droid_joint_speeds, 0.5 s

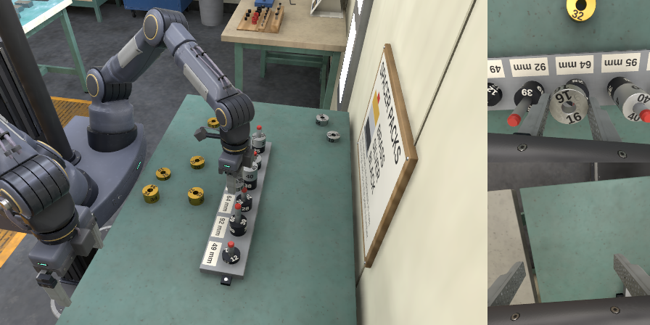R joints 16 -4 -12 103 -19 72 -24, 311 -432 1062, 0 0 -100, 0 100 0, 110. L joints -30 56 6 63 -22 74 34, 526 -70 975, 0 0 -100, 14 99 0, 45. Torso joints 511. Base. Camera 670 -739 1666, -13 73 -67, 98 19 1

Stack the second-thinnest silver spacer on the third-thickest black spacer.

[0.00, 0.00, 0.00, 0.00, 0.00, 0.00, 0.00, 0.00, 0.05, 0.05, -0.02, -0.09, 0.00, 0.00, -0.05, 0.77, 0.000, 0.000, 0.000, 0.000]
